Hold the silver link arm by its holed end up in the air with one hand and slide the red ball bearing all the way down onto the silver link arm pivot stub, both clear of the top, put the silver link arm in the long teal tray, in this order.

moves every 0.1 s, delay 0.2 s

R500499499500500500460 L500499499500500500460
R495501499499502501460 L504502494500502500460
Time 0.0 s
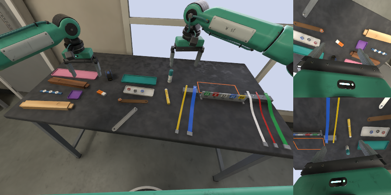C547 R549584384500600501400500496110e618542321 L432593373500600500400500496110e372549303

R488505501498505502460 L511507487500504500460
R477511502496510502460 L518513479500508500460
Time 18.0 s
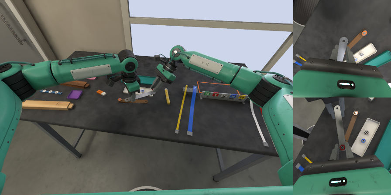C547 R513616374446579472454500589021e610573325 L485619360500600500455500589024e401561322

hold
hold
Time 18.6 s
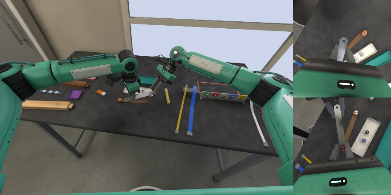C547 R513617374445579472454500589021e610573325 L485619360500600500455500589024e401561322

R500501498
R499501498
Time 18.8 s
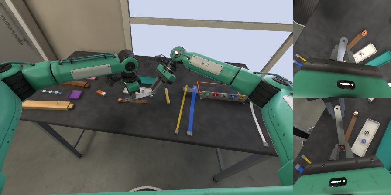C547 R513617374443577471454500589021e610574325 L485619360500600500455500589024e401561322

hold
R499500499
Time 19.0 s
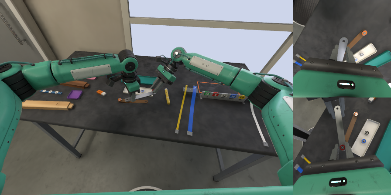C547 R513617374443577471454500589021e611575324 L485619360500600500455500589024e401561322

hold
hold
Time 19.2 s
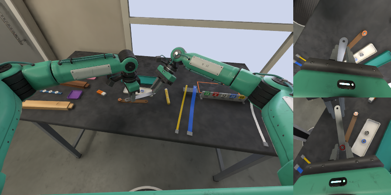C547 R513617374443577471454500589021e611575324 L485619360500600500455500589024e401561322

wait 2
R500499498499500501500
R500500499
R500501499
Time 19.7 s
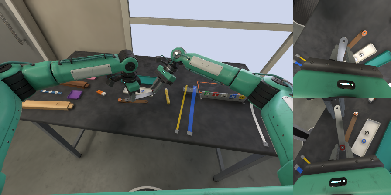C547 R513617374443577471454500589021e610575324 L485619360500600500455500589024e401561322

hold
R499500498
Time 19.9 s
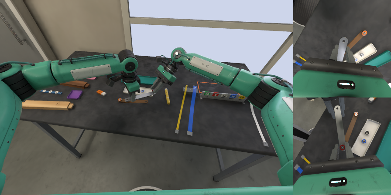C547 R513618374442576470454501589021e610575324 L485619360500600500455500589024e401561322

hold
hold
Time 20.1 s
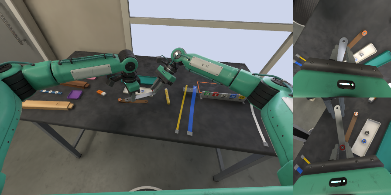C547 R513618374442576470454501589021e610575324 L485619360500600500455500589024e401561322

hold
hold
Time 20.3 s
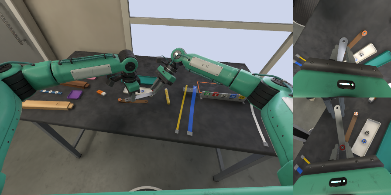C547 R513618374442576470454501589021e610576324 L485619360500600500455500589024e401561322

R500500499501500501500
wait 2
R499499500
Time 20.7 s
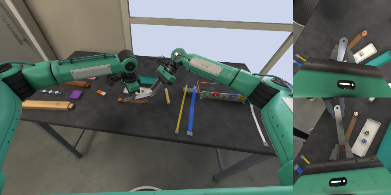C547 R513618374442576470454500589021e611576324 L485619360500600500455500589024e401561322

R499500500
hold
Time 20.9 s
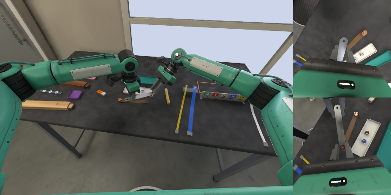C547 R513618374442576470454500589021e611576324 L485619360500600500455500589024e400561322

R500501498
hold
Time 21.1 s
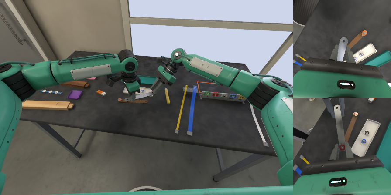C547 R513618374442576470454500589021e610576324 L485619360500600500454500589024e400561322

hold
R499500499
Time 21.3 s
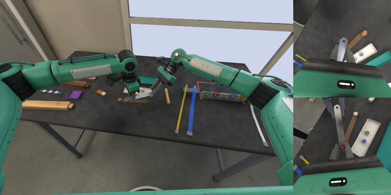C547 R513619374442576470454500589021e611576324 L485619360500600500454500589024e401561322

hold
hold
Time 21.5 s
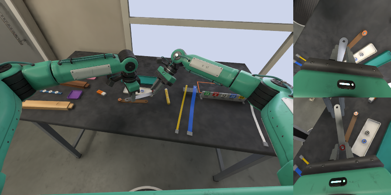C547 R513619374442576470454500589021e611576324 L485619360500600500455500589024e400561322

hold
R500500499
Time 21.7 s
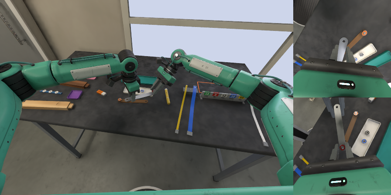C547 R513619374442576470454500589021e611576324 L485619360500600500455500589024e400561322

hold
R500501499
R499501499
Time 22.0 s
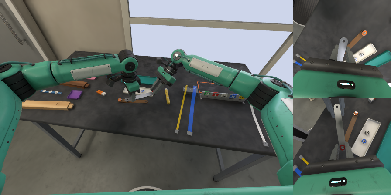C547 R513619374442576470454500589021e611576324 L485619360500600500455500589024e400561322

hold
R500500499
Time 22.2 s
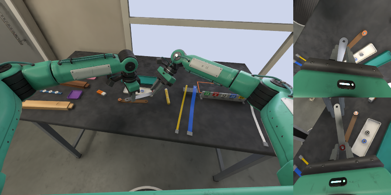C547 R513620374442576470454500589021e611577324 L485619360500600500455500589024e401561322

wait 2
R500499499501500500515
hold
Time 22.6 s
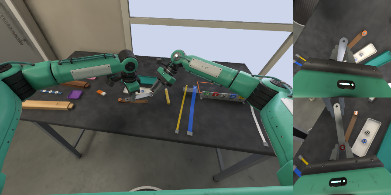C547 R513620374442575470454500589021e610577324 L485619360500600500454500589024e401561322

hold
hold
